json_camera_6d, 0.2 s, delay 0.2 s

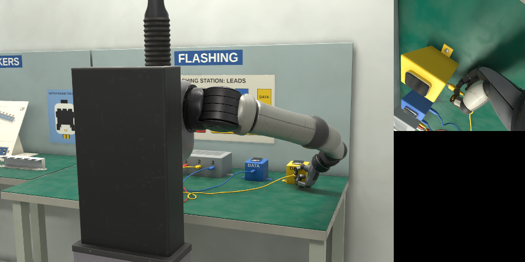R 339 160 1659, -72 2 69, 10 99 8, 0, tips 15 30 90, 16 45 91, 6 38 53, -8 32 49. Base. Camera 452, -2 -99 -15
{"arm": {"position": [0.339, 0.160, 1.659], "rotation": [0.684, -0.127, 0.719, 0.101, 0.992, 0.079], "gripper": 0.000, "thumb": [0.015, 0.030, 0.090], "index": [0.016, 0.045, 0.091], "middle": [0.006, 0.038, 0.053], "ring": [-0.008, 0.032, 0.049]}, "base": [0.000, 0.000, 0.000]}

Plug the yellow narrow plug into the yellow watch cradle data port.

{"arm": {"position": [0.340, 0.158, 1.664], "rotation": [0.687, -0.128, 0.716, 0.101, 0.992, 0.081], "gripper": 0.000, "thumb": [0.019, 0.052, 0.074], "index": [0.021, 0.025, 0.075], "middle": [0.006, 0.038, 0.053], "ring": [-0.008, 0.032, 0.049]}, "base": [0.000, 0.000, 0.000]}
